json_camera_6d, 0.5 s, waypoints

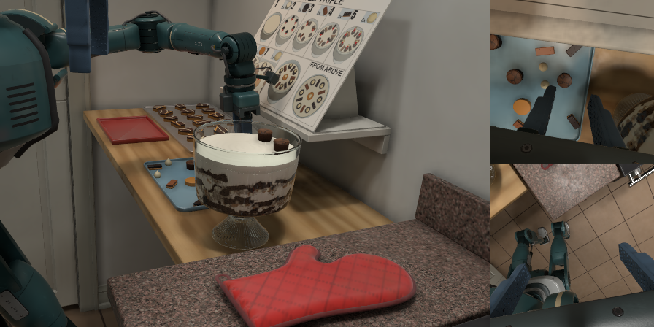R -177 -128 574, -7 93 35, 10 36 -93, 110. L -5 -50 1136, 4 92 38, 34 34 -87, 40. Camera 487, 7 -94 -35
{"right": {"position": [-0.177, -0.128, 0.574], "rotation": [0.992, 0.028, 0.120, 0.102, 0.360, -0.927], "gripper": 0.110}, "left": {"position": [-0.005, -0.050, 1.136], "rotation": [0.938, -0.167, 0.302, 0.343, 0.343, -0.875], "gripper": 0.040}}

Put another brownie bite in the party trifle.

{"right": {"position": [-0.177, -0.128, 0.574], "rotation": [0.992, 0.028, 0.120, 0.102, 0.360, -0.927], "gripper": 0.110}, "left": {"position": [-0.026, 0.052, 1.180], "rotation": [0.947, -0.180, 0.265, 0.313, 0.347, -0.884], "gripper": 0.040}}
